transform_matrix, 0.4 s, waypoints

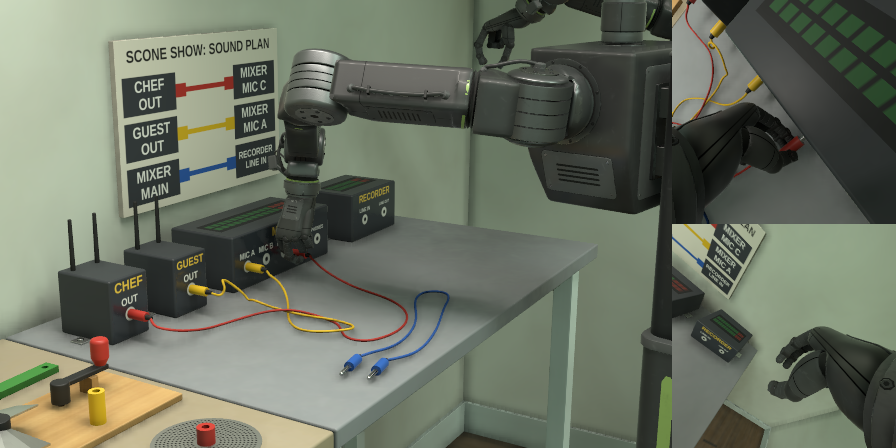R 496 -317 360, 17 3 -98, 97 17 18, 25, tips 13 21 104, 20 58 105, 6 59 105, -8 33 55, -18 33 50. L 565 180 44, 14 -51 -85, 15 -84 53, 8, tips 14 -29 104, 20 -49 106, 7 -49 105, -8 -36 47, -18 -35 43. Base. Camera -656 1399 533, 66 -71 -25, -73 -68 -1
right matrix: -0.175 0.969 0.173 0.496 0.985 0.172 0.031 -0.317 0.000 0.176 -0.984 0.360; gripper: 0.025; thumb: 0.013 0.021 0.104; index: 0.020 0.058 0.105; middle: 0.006 0.059 0.105; ring: -0.008 0.033 0.055; little: -0.018 0.033 0.050
left matrix: 0.978 0.153 0.142 0.565 0.205 -0.835 -0.510 0.180 0.041 0.528 -0.848 0.044; gripper: 0.008; thumb: 0.014 -0.029 0.104; index: 0.020 -0.049 0.106; middle: 0.007 -0.049 0.105; ring: -0.008 -0.036 0.047; little: -0.018 -0.035 0.043
base: 0.000 0.000 0.000

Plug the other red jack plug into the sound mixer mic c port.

right matrix: -0.175 0.969 0.172 0.497 0.985 0.172 0.031 -0.317 0.000 0.175 -0.985 0.359; gripper: 0.026; middle: 0.006 0.058 0.105; ring: -0.009 0.034 0.055
left matrix: 0.978 0.150 0.146 0.585 0.204 -0.836 -0.510 0.182 0.045 0.529 -0.848 0.046; gripper: 0.000; thumb: 0.018 -0.066 0.081; index: 0.015 -0.026 0.095; middle: 0.004 -0.031 0.094
